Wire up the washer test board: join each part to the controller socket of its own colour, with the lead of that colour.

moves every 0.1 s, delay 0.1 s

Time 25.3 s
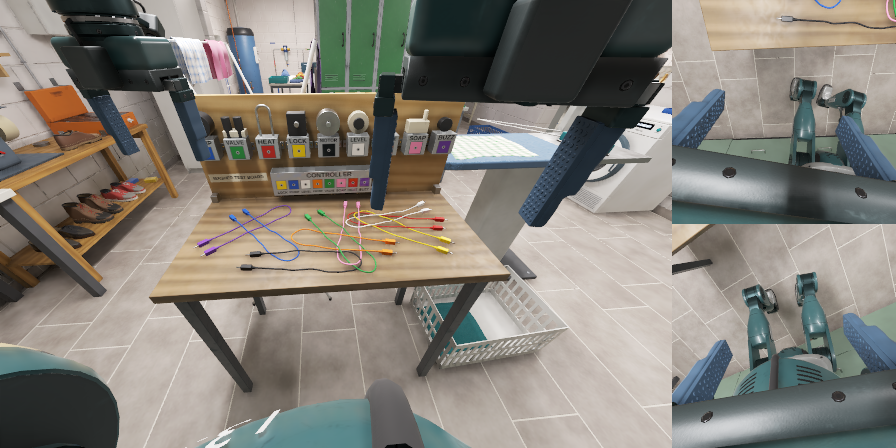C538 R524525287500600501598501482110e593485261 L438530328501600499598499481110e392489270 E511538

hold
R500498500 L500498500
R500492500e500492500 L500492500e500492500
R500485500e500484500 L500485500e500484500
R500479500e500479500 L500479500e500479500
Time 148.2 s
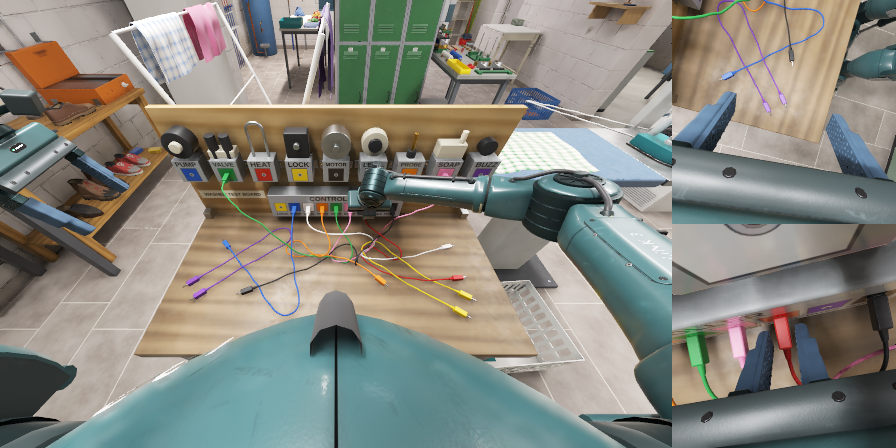C549 R522623373500587550600500500023e582554305 L404568317544590503508500400086e366543245 E500549

R501493493499499500500 L522520501500486498460
R501488489499498500500 L523521500501485498460
R502485485498496500500 L522521500501485498460
R506481482498494500500 L522520500501485498500
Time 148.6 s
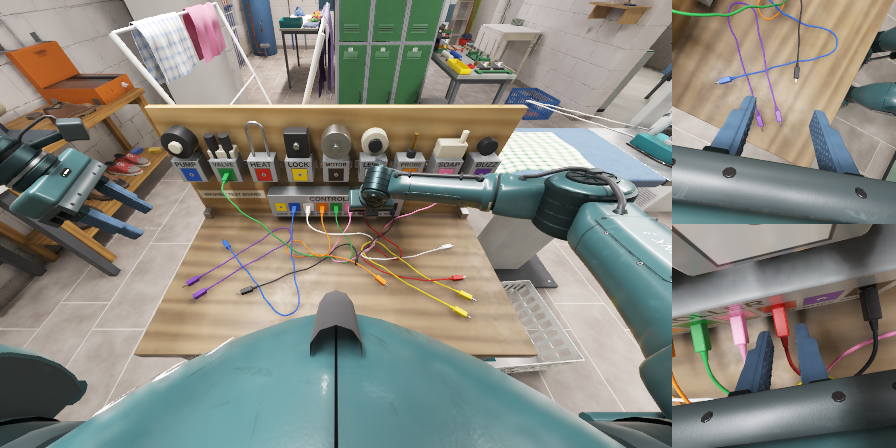C549 R523619369499587549600500502023e584553305 L413577317545588514529500404050e365534238 E500549

R512479481498491500500 L522520501501486498500
R519479481498488500500e533483486 L519518501501487498500
R525481481498485500500e537482481 L516515501501489498500
R528481481498484500500e539484476 L512510500501492499500
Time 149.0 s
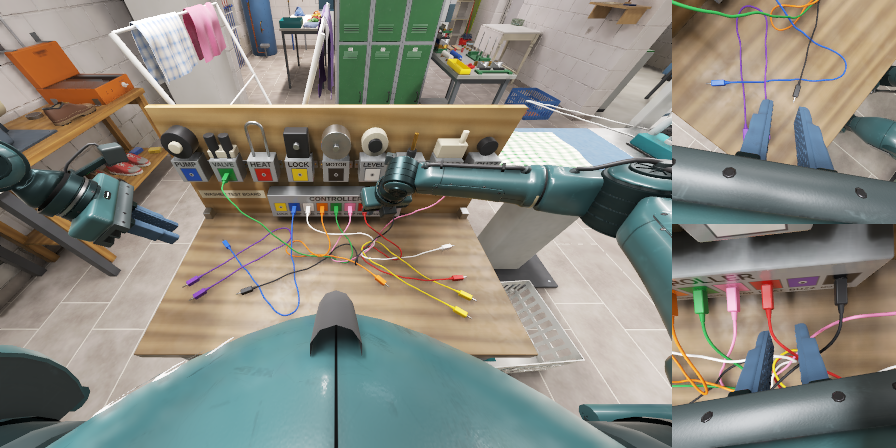C549 R529610361492588546598500518023e595547300 L422585317543587524548500412023e365529237 E500549

R530481481499483500540e537486473 L508506500500495499500
R531481481499482500540 L503503500
R531481481499482501540 L501501500
R530481482499483501540
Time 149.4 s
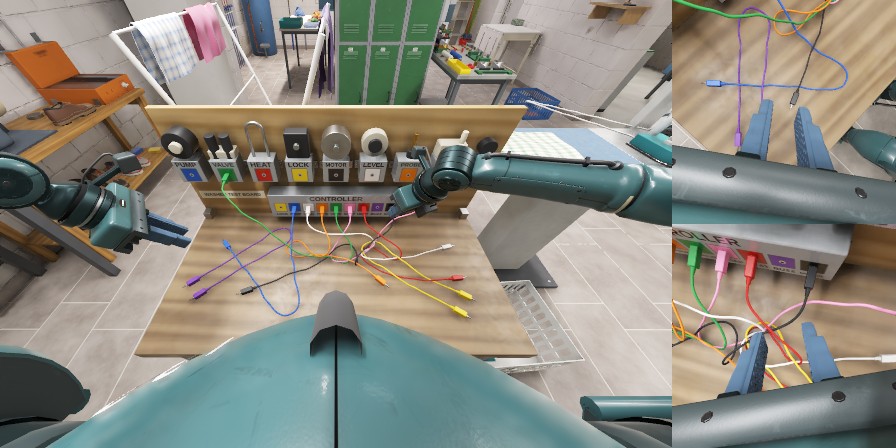C549 R543602352480589542590500543040e612541289 L425588317542586527554500416023e365530237 E500549

R530480482499483500540
R531481481499482499540
R531481481499482500540
R530481482499482500539
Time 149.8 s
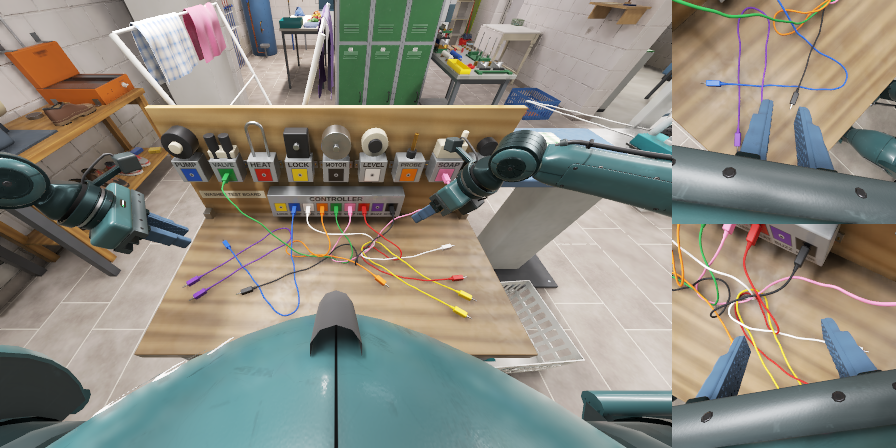C549 R556593344470589535576500565076e624537274 L425588317543586527554500416023e365530237 E500549

R530480482499482500500
R531480482500482500500
R531481481500482500500
R531481481499482500500
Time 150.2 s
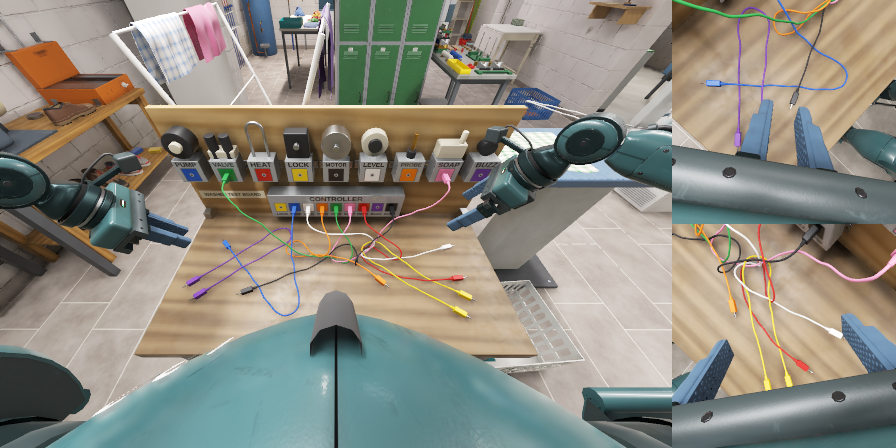C549 R570584335462589525556500583110e630536260 L425588317543586527554500416023e365530237 E500549

R530480482499482500500
R530481482500482500500
R531481482500482499500
R531480482500482499500
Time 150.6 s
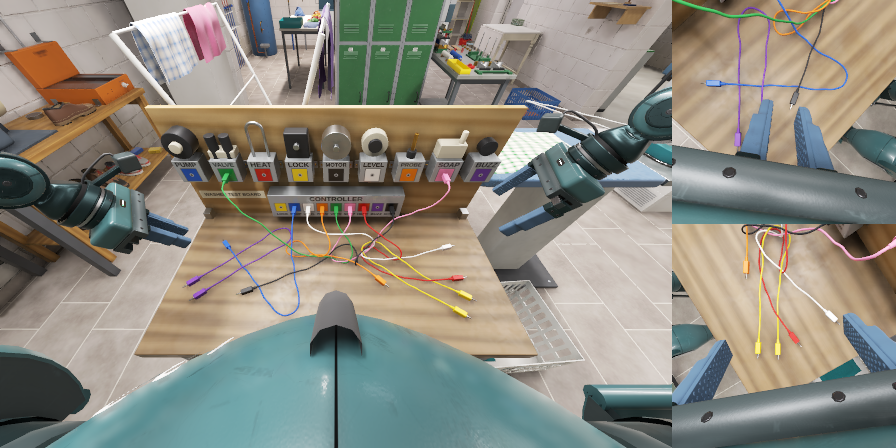C549 R583576327457589514532500595110e633535250 L425588317542586527554500416023e365530237 E500549

R530481482499482500500
R528483484499484500500
R524485487500487500500
R516489490500491500500
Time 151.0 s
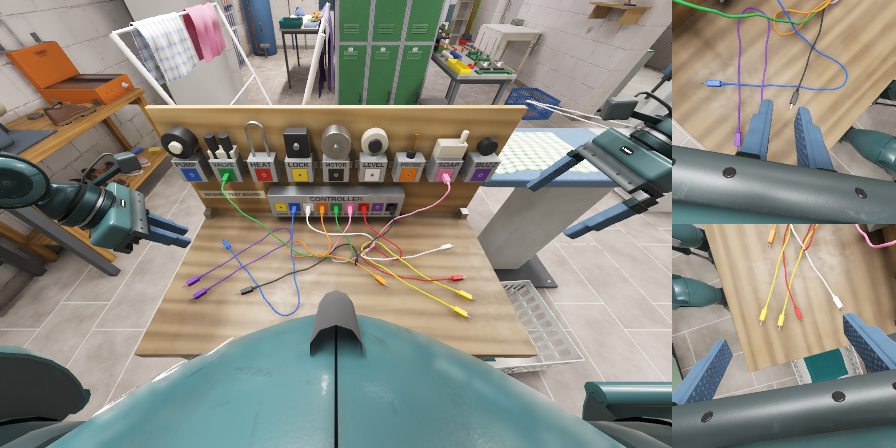C549 R596568319456590503508501600110e634534246 L425588317542587527554500416023e365530237 E500549

R510494494500494499500
hold
R501499500
R500500500
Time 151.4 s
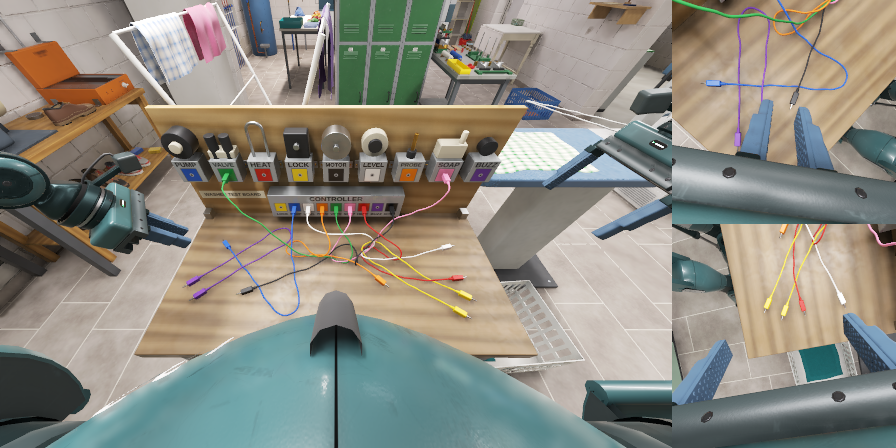C549 R600565317456590500500500600110e634534245 L425588317542587527554500416023e365530237 E500549

hold
hold
hold
R500501500
hold
R500501500
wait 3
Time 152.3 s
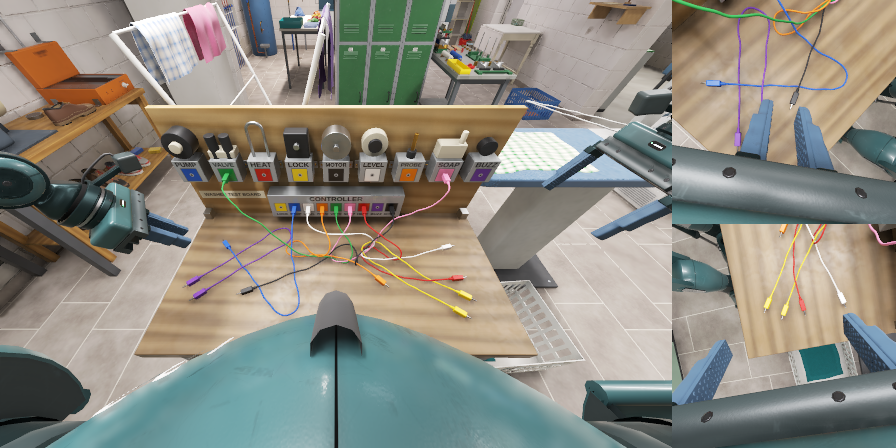C549 R600566317456590500500500600110e634534245 L425588317542587527554500416023e365530237 E500549

B500498500
B500493500
B500486500
B500479500
B500474500
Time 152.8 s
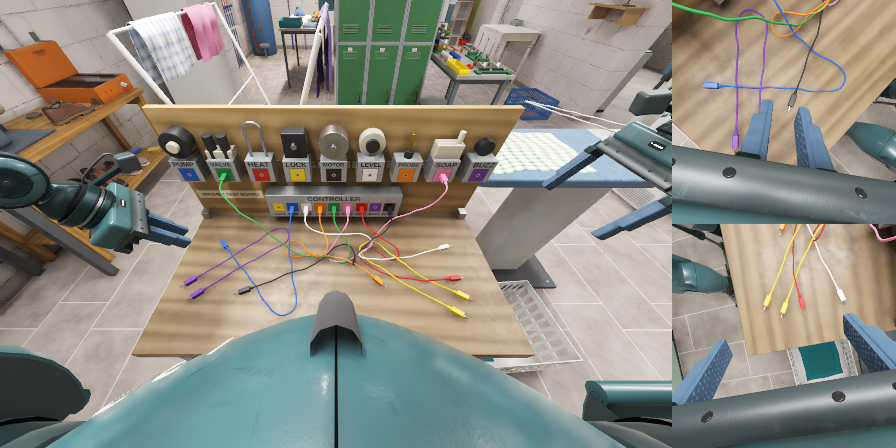C549 R600565317456590500500500600110e634534245 L425588317543586527554500416023e365530237 E500549

B501470500
B501468499
B501467499
B500469500
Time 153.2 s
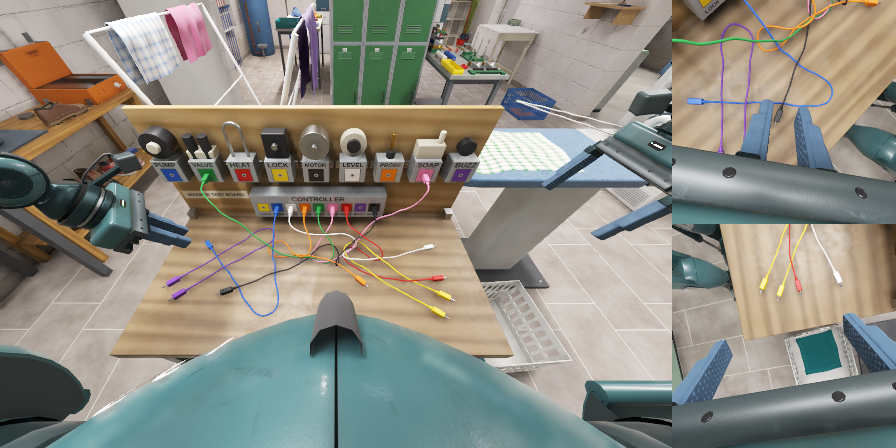C549 R600566317456590500500500600110e634534245 L425588317543586527554500416023e365530237 E500549

B500473500
B500478500
B501484500
B501491500
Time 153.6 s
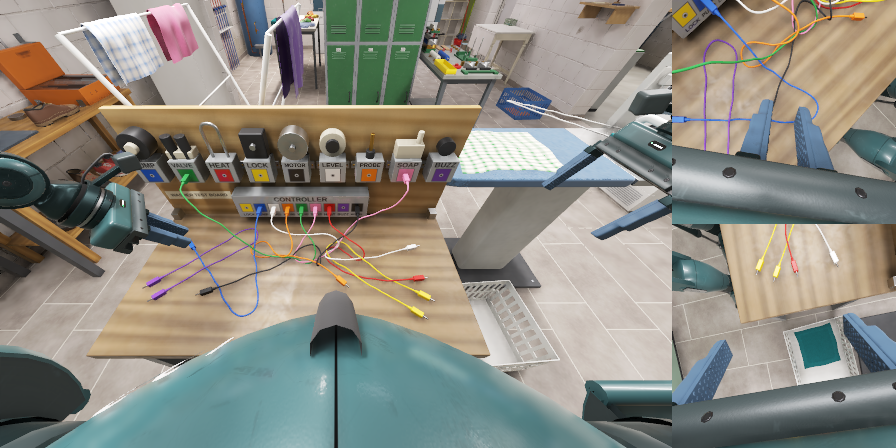C549 R600566317456590500500500600110e633534245 L425588317542587527554500416023e365530237 E500549

hold
hold
hold
hold
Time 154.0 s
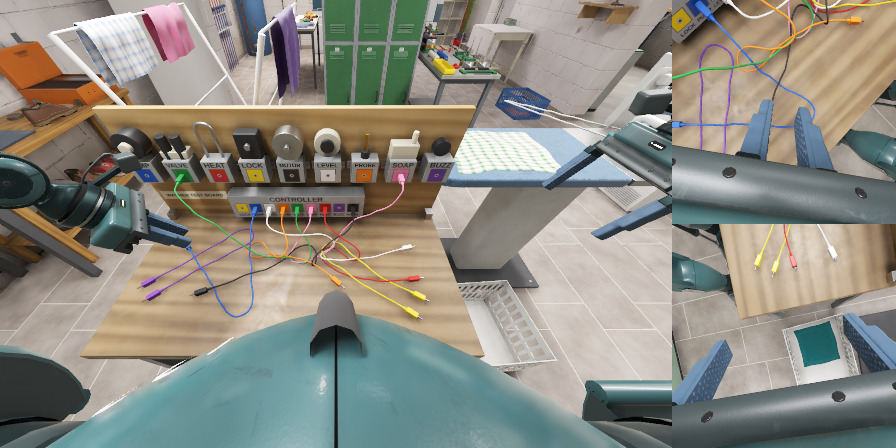C549 R600566317456590500500500600110e634534245 L425588317542587527554500416023e365530237 E500549

hold
L505502499500502500500
L512504498500503500500
L523507497500506500500
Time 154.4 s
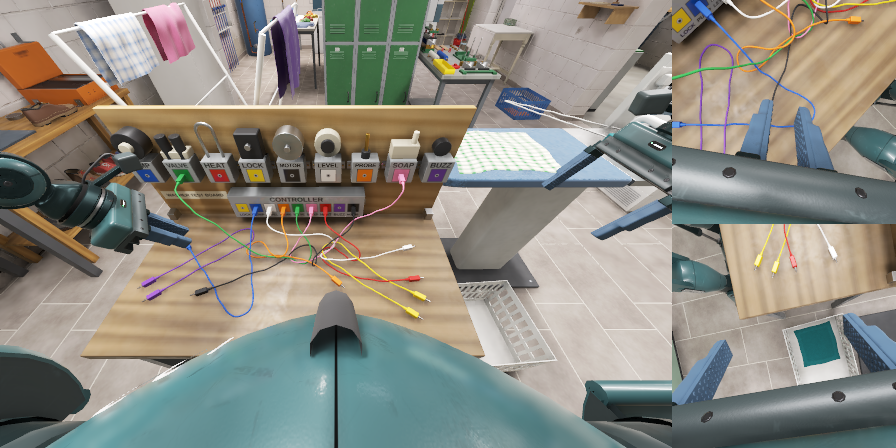C549 R600566317456590500500500600110e634534245 L426588317543587526553500415023e365531238 E500549

L532511496500509500500
L540514495500511500500
L545515494500512500500
L548515494501513500500
